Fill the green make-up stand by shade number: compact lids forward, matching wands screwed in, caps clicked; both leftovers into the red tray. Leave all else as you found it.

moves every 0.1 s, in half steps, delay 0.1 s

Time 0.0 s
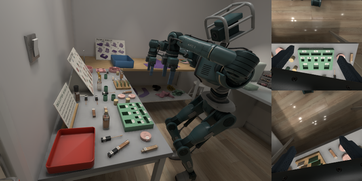C525 R538585515501600500506500400110e571538582 L552566432501600500507500400110e601522376

hold
R501500498
R506502492495504497500
R514504483487510494500e502498504
R523506472481516489500e506490509
R534504460475524483500e508488513
R540500450468532476500e511490517
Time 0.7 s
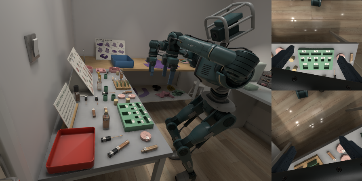C525 R542585510506599489497489401110e572537584 L552566432501600500507500400110e601522376

R546492442462540470500e512488518
R549484434460550463500e516486523
R545472432458560455500e518486524
R538462432457568445500e518490524
R525450437457574438500e521486526
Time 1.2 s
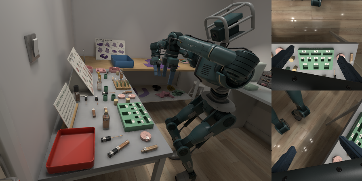C525 R555580491524579444439467428110e576533589 L552566432501600500507500400110e601522376

R507442442458580429500e523486527
R487440455462584424500e523490527
R467444471464582423500e524490528
R451452487466582422500e524492526
R438464502469580424500e524494526
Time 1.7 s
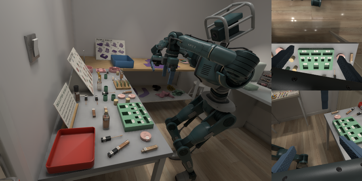C525 R550565481507541409401516499110e582530596 L552566432501600500507500400110e601522376

R434478516471574428500e522496522
R436490524475566433500
R440500532478558442500
R452506533483548453500
R463510531487538462500
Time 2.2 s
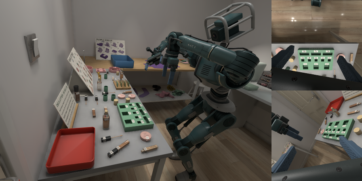C525 R534563488470527408441570540110e587529601 L552566432501600500507500400110e601522376

R476508522491528474500
R487506513496516488500
hold
R500500500500500500500
R500500500
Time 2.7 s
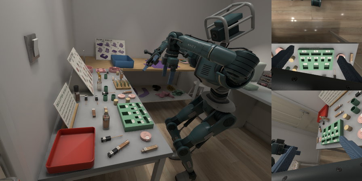C525 R531564491462528412456578544110e588529602 L552566432501600500507500400110e601522376

hold
R500500500500500500500
R497498501498504496500
R488494504494510491500
R476488508489520483500
R462484513483530474500
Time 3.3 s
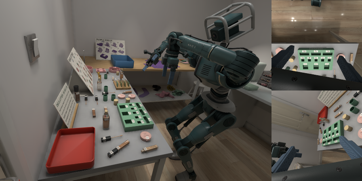C525 R528563492457527414465583544110e588529602 L552566432501600500507500400110e601522376

R455484521478538464500
R448486531474548456500e500498500
R446492541469556448500
R448502552465562441500
R456512559463568437500
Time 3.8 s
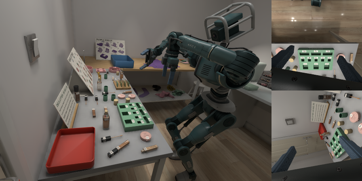C525 R514561501433532433522595523110e588528602 L552566432501600500507500400110e601522376

R470526564463570432500
R490540565466572429500e498500499
R511548567468574426500e498502499
R534554564472574426500e498500499
R556554557477572427500e498498496
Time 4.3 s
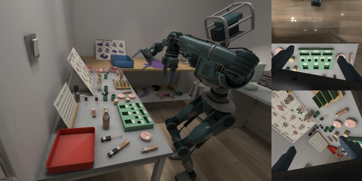C525 R515573520433569471573552455110e588528602 L552566432501600500507500400110e601522376

R573550549483568428500e498496496
R585540542491562431500e498496496
R594528536496554435500e498496496
R595518530501548441500e497500498
R589508526504540447500
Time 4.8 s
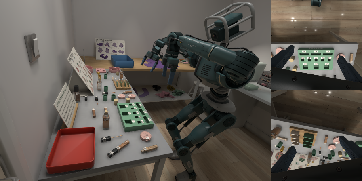C525 R539581531475596492555508417110e588527602 L552566432501600500507500400110e601522376

R580502520506532456500
R567496516507524464500
R550494512506518473500
R531494508504510483500
R517498504503504492500
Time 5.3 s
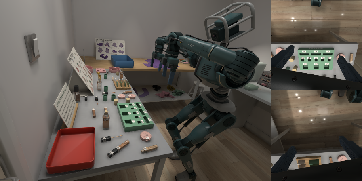C525 R553580534499600499541500409110e588526601 L552566432501600500507500400110e601522376

R506500502
hold
hold
B503500502
B512499507
B525497516
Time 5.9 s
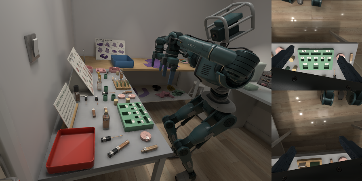C525 R551579533499600500541500409110e585526601 L551566431500600500508500400110e600522376

B539495524
B550494531
B557494535
B560494538
B560494538
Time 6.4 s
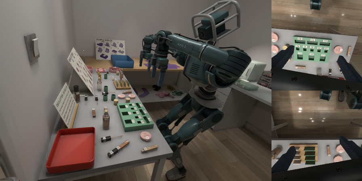C525 R520580521500600500552500414110e546526592 L531566420501600500519500402110e587522371

B557495536
B550495531
B540496525
B527497517
B513498508
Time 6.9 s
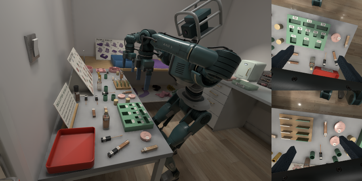C525 R492580507500600500561500420110e511526580 L514566407501600500529500404110e575522364

hold
hold
hold
R498500499
hold
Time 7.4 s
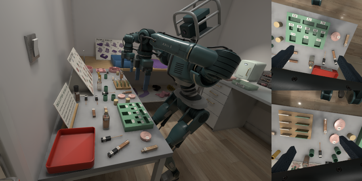C525 R492580506500600500561500421110e510526580 L514566407501600500530500405110e575522364

hold
R502514494504502493460 L517502492500504500500
R503532488511506483460 L537504481500510500500
R507556478519508472460 L562506464500516500500
R509572472523512462460 L582508453500522500500
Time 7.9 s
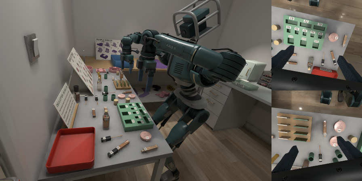C525 R493586504512599507558499418090e506528573 L522567403501600500523499403110e582524360

R508580467525514459460 L591510450500524500500
R508582467528514458460 L593510451501524498500
R509582468526512462460e468554407 L593510451501524498500
R507578471521510466460e479554416 L589508453500524500500
R503562481513508477500 L572506464500518500500
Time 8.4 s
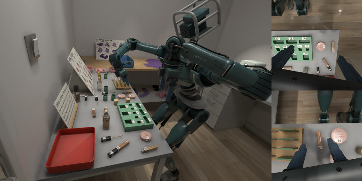C525 R495608495549583526547500412045e496541548 L546569390500600500501500400110e609535353

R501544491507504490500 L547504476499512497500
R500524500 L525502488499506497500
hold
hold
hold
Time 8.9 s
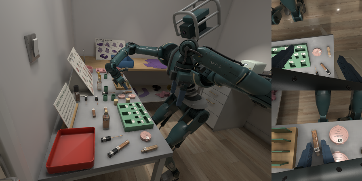C525 R496614494553580528546500411023e496546544 L553570387501600500495500400110e616539353

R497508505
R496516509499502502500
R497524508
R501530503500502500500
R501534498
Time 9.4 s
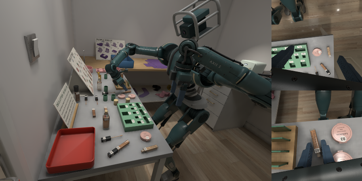C525 R495619496553581527545500411023e496548545 L553570387501600500495500400110e615539353

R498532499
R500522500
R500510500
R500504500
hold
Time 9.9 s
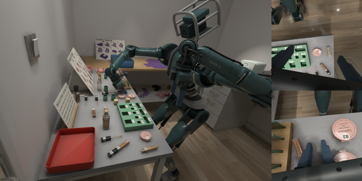C525 R495624496553581526545500410023e496551544 L553570387501600500495500400110e615539353

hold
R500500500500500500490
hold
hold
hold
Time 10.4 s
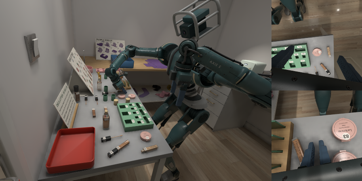C525 R495624496553581526545500410013e496551544 L553570387501600500495500400110e615539353

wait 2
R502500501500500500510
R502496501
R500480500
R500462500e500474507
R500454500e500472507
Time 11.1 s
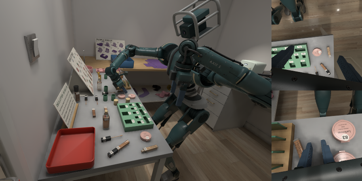C525 R495620496553581526544500410023e496548545 L553570387501600500495500400110e615539353

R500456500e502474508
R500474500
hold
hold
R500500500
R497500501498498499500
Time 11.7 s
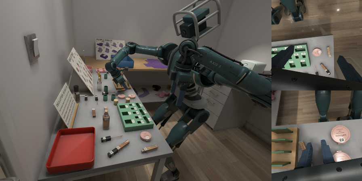C525 R495614496553581526545500410023e496545546 L553570387501600500495500400110e615539353

R480500508498486499500
R463500516500474500500
R456500519500468500500
R457500517500468500500
R473500511502480501500
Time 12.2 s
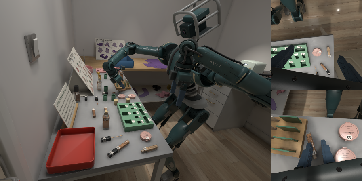C525 R486614499546581536563499422023e496546542 L553570387501600500495500400110e615539353

R492500504502492501500
hold
R500500500
hold
R497508505
R495516511500498500500
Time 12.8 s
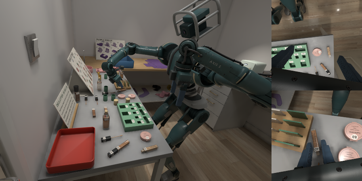C525 R485615501545581539566500425023e496546541 L553570387501600500495500400110e615539353

R496526509
R498532503
R500534500
R500532500e499512490
R500522500
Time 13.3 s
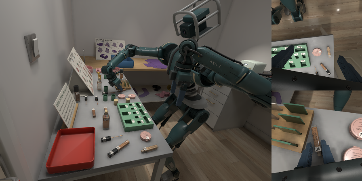C525 R485623502545580539566500425023e496550540 L553570387501600500495500400110e615539353

R501510498
hold
R500502500
R500500500500500500490
R500500500
hold
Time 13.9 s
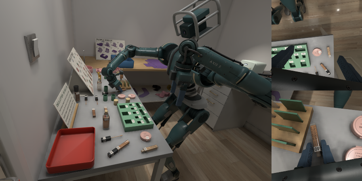C525 R485624501544581539566500425019e496550540 L553570387501600500495500400110e615539353

hold
hold
R500500500500500500495
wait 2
R500480500
R501460496497498501500
R506442477487490508500
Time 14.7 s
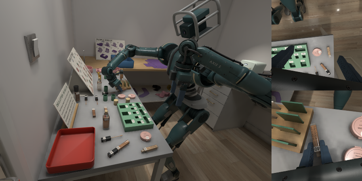C525 R485619500543582538567499426017e496548541 L553570387501600500495500400110e615539353

R513438456474480517500
R518446437464472522500e505450525
R520458427457466524500
R520464420455464528500
R522466416453464527500
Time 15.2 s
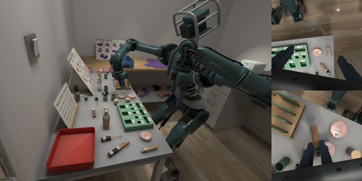C525 R489607484517597516585494447017e497537547 L553570387501600500495500400110e615539353

R523470415451464523500
R523474415449464519500
R526478414448464516500e501510517
R529482413448466513500e500516514
R530488415447466508500e499532516
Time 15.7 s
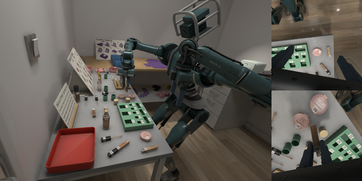C525 R496599461501596472598493482017e497538551 L553570387501600500495500400110e615539353

R532492416446464505500e498548513
R533496418446464502500e498554506
R533500421447466501500
R533500421448466499500
R532504427451468498500
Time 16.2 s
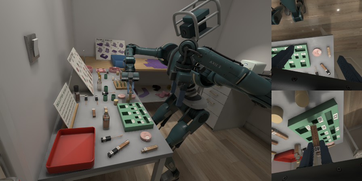C525 R506598439516572432598495518017e497554551 L553570387501600500495500400110e615539353

R522520450465478498500
R511534473481488499500
R504526491
R501512498
R500504500500500500500
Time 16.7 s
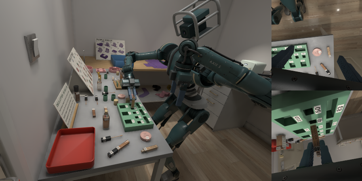C525 R509603431524559423596499529017e498565549 L553570387501600500495500400110e615539353

hold
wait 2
R499502502
R499506502503500499500
R500508500
R501510498
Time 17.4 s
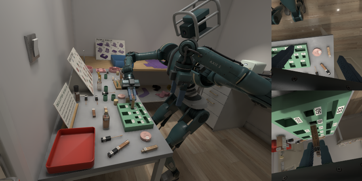C525 R509604431524560423596498529017e498565549 L553570387501600500495500400110e615539353

R502512501
R502510501
R500510500
R500512500
R500512500
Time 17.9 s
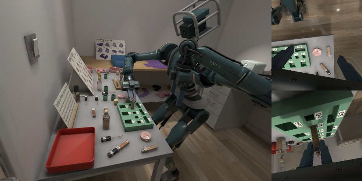C525 R509606432524560424596498529017e499567549 L553570387501600500495500400110e615539353

R500510500
R500510500
R500510500
R498510499
R498510499
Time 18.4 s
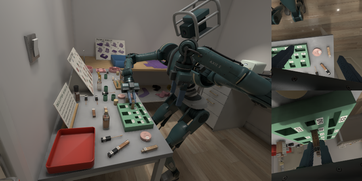C525 R509610431525560424596498529017e499569548 L553570387501600500495500400110e615539353

hold
hold
hold
R500500500500500500510
R500500500500500500507e499492502
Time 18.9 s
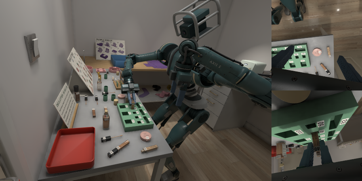C525 R509610431525560424596498529017e499569548 L553570387501600500495500400110e615539353

hold
hold
R500492500
R500472500
R494454516502500501500
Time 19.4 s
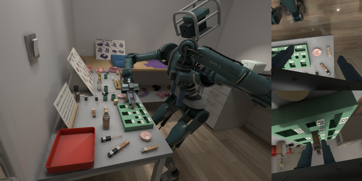C525 R509606432525560424596498529024e499567548 L553570387501600500495500400110e615539353

R484450542508502503500
R472464570517502504500
R465488589521502504500e507460562
R460504603523502506500e513468567
R458510607523502506500e517470564
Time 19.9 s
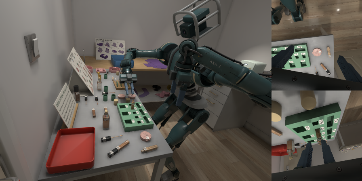C525 R501601451520571433596498527024e500557562 L553570387501600500495500400110e616539353

R458510607526502505500
R458510607526500505500
R461510606526500505500
R458510607526502505500
R458510607526502505500
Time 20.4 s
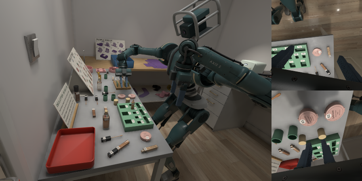C525 R490603480516585450597497525024e506552578 L553570387501600500495500400110e615539353

R458510607523502506500e526480541
R458508607524502507500
R458508607526502505500
R458508607526502505500
R458508607526502505500
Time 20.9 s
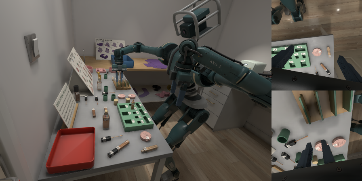C525 R478606508510595470597497523024e513548588 L553570387501600500495500400110e616539353

R458508607524502507500
R458508607524502507500e519488522
R458506609526502505500e516490520
R457504608526502505500e517492514
R458506607526502505500e513498513
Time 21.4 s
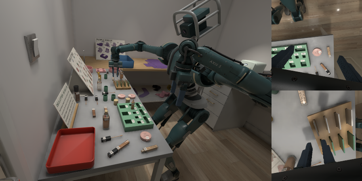C525 R467607538505600492598497520024e518546594 L553570387501600500495500400110e616539353

R458504607524504507500e512496511
R460506608524504507500e509496508
R458506607524502507500e506498506
R458504607524502507500e503498502
R458504607524502507500
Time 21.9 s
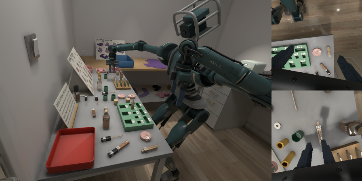C525 R455609567499599514598498517024e520545596 L553570387501600500495500400110e615539353

R458504607524502507500
R458504607526502505500
R459506605526502505500
R459508605524502507500
R465516585520500506500
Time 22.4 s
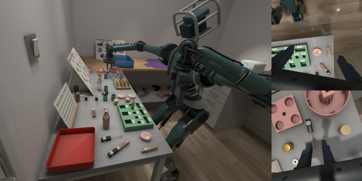C525 R444610596495593536599499515024e519547595 L553570387501600500495500400110e615539353

R479528549512500503500
R489528519
R495516504
hold
R499500497502500501500
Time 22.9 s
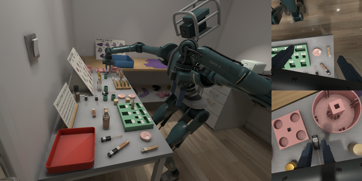C525 R441615603494591541599500515024e517549593 L553570387501600500495500400110e615539353

hold
hold
R495508497
R492516497e488500489
R494526498
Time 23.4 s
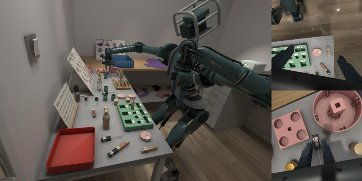C525 R440617602494591542599500515024e516549592 L553570387501600500495500400110e615539353

R498530499
R501534498
R500532500
R499522502
R500512500
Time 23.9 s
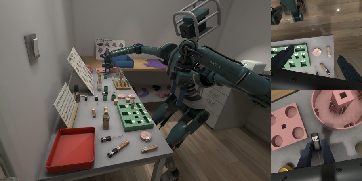C525 R440624602494591542599500515024e514552590 L553570387501600500495500400110e615539353

hold
hold
R500500500500500500489
hold
hold
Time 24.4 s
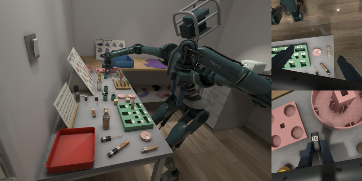C525 R440625602494591542599500515017e514552590 L553570387501600500495500400110e615539353

hold
hold
R500500500500500500495
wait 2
R500480500
R502460497500498500500
R512448472500488500500
R524448446500476500500
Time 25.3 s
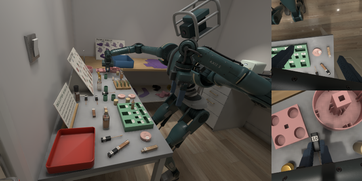C525 R442616598491591541598500521017e517549593 L553570387501600500495500400110e615539353

R532458423500464500500
R539474408500456500500e532486528
R543482403498454499500e526488519
R544484402499454497500e522490514
R542486401501454498500
